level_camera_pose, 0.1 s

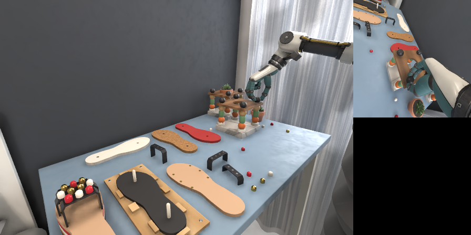R 340 197 775, 1 100 0, -99 1 13, 17, tips 14 32 123, 24 64 125, 6 64 125, -10 40 62, -21 40 56. Base. Camera 346, -1 33 94, 100 4 0
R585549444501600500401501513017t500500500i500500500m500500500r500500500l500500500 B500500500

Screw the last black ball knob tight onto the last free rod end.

R585549444500600500415500552002t504519493i498488496m500489496r500500497l500500498
